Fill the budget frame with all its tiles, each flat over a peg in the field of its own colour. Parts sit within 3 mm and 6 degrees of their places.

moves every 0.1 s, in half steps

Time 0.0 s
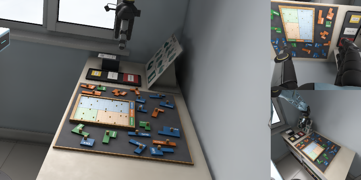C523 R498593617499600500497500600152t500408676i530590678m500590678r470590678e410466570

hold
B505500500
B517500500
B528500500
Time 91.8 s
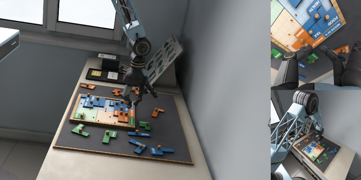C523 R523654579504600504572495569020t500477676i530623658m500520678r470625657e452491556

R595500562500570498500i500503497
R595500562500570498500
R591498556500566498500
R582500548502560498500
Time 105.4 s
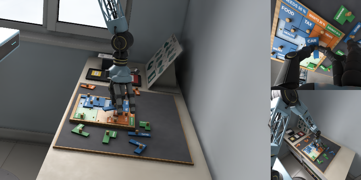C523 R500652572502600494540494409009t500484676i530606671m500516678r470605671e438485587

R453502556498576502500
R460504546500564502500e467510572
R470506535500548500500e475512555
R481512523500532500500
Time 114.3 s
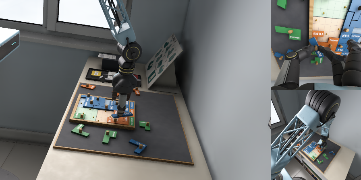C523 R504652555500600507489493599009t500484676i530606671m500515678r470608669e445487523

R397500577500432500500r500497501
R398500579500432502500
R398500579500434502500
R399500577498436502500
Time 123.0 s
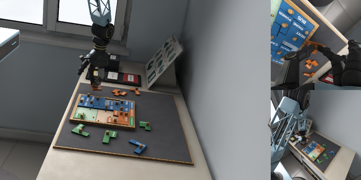C523 R471652617495600506448493585008t500483676i530608670m500514678r470605671e444483564

R531498431498586500500
R531500429498586500500
R531500431498584500500
R531500432498586500500
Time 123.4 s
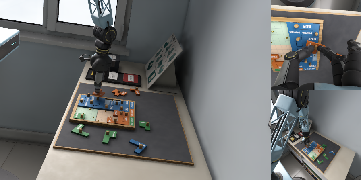C523 R478652603499600507506493600008t500483676i530607670m500514678r470605671e441480563

R533500432498586498500
R531500431498586498500
R529500433498584500500
R531500430498584500500
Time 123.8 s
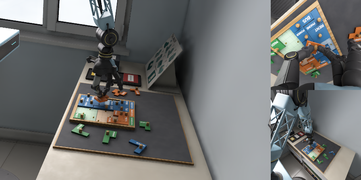C523 R484652589502600505562495578008t500483676i530607670m500514678r470605671e439478563

R529500437498580500500
R525498443498572498500
R520502455498558498500
R516506465498544498500
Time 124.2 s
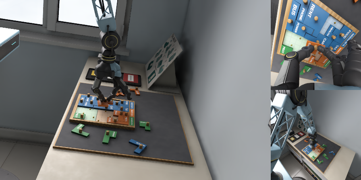C523 R489653578505600502591495541008t500483676i530607670m500514678r470605671e438478565

R511514477500528500500
R507518486500516500500
R504514492500508500500
R500508498
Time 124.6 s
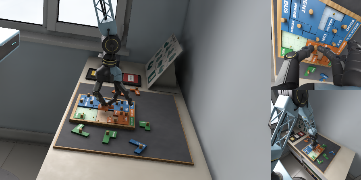C523 R491655576505600502595495530008t500483676i530607670m500514678r470605671e440480566

hold
hold
hold
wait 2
R500500500500502500500
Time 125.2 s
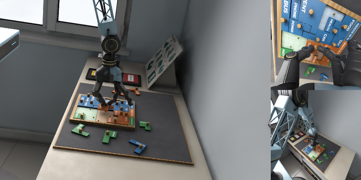C523 R490656576505600502595495530008t500483676i530607670m500514678r470605671e441480566

hold
hold
hold
R502506500
R502514500
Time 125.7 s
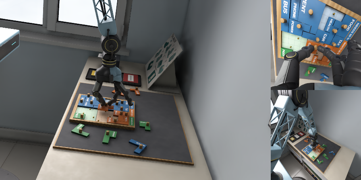C523 R490656576505600501595495529008t500483676i530607670m500514678r470605671e441481566

R502518500
R500516498
R498512498
R498510500
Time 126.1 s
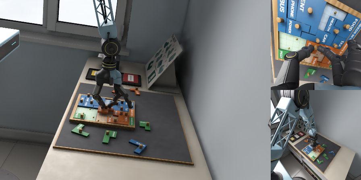C523 R491659576505600501595495529008t500483676i530607670m500514678r470605671e443483566

R500508502500502500500
R500506502t500504499m500495498
R500506500t500501500m500498500
Rt500499500m500501500
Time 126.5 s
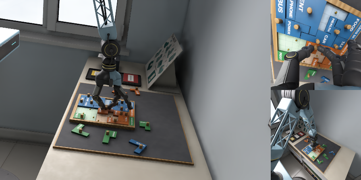C523 R491661576505600501596495528009t500482676i530607670m500515679r470605671e444484567

hold
Rt500499500
Rt500499500m500501500
Rt500497500m500503500
